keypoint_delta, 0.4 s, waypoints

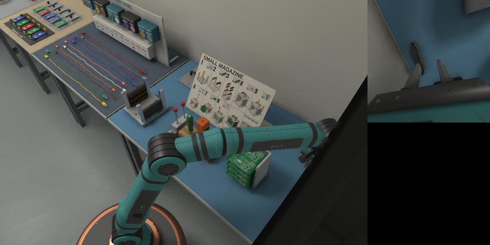R 420 1036 610, -1 100 0, -66 -1 75, 39. Base. Camera 1142, -6 76 65, 100 8 0

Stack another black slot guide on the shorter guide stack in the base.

R536536474501499499501499499 B500500500
